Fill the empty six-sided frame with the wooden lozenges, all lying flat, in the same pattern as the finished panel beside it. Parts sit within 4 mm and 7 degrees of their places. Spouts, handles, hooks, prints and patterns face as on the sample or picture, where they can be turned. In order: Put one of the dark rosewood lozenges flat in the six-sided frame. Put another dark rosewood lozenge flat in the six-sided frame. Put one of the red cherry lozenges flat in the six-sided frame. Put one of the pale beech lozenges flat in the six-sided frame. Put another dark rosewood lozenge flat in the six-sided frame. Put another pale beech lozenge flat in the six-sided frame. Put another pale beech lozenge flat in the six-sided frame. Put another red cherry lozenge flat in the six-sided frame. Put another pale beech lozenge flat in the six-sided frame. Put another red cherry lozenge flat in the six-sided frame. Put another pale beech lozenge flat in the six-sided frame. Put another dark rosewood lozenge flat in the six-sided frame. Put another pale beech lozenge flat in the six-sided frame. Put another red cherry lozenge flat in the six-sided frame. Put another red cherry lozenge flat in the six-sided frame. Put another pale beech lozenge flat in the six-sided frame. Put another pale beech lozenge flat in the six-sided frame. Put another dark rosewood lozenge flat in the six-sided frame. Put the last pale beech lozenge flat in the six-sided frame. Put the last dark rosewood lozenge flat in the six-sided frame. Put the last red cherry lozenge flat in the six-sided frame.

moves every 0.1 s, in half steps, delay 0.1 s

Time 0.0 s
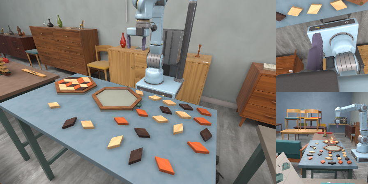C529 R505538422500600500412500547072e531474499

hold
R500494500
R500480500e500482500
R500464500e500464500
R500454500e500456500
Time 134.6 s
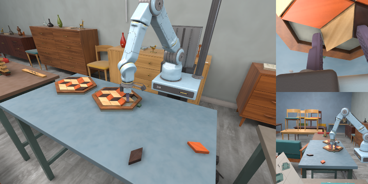C529 R486612419500600501496499600047e515487442

R506482472500478500500
R512486449500468500500
R514490428500464500500
R517494414500464500500
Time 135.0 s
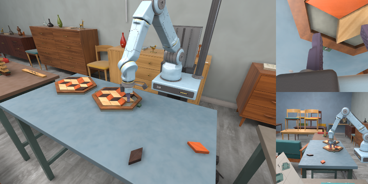C529 R488608411500600501477499597052e518486442

R520498409500464500500
R521500407498464499500
R521500407498464499500
R519502406500464500500
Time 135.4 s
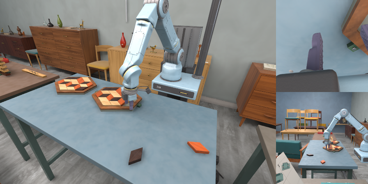C529 R493608391501600501451500587052e520491434

R522502405500464500500
R519500406500466500500
R518498408499464502500
R520500409497464501500
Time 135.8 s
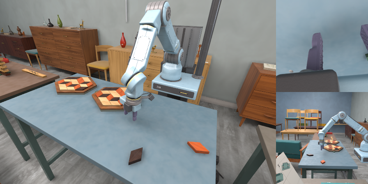C529 R497608370500600501429499571052e522499424

R521500407498464499500
R519502406500466500500
R518504408500466500500
R519506410500464500500
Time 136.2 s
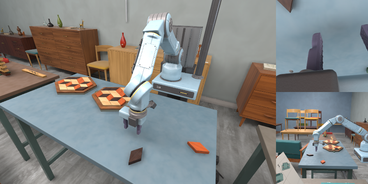C529 R502608349500600501413500548052e524510415

R517510423499464502500
R514512437497466501500
R510514457498470499500
R504516475500478500500
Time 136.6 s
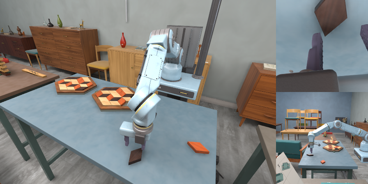C529 R505610333500600501403500523052e526525406

R502510488500488500500
hold
hold
hold
R500516500
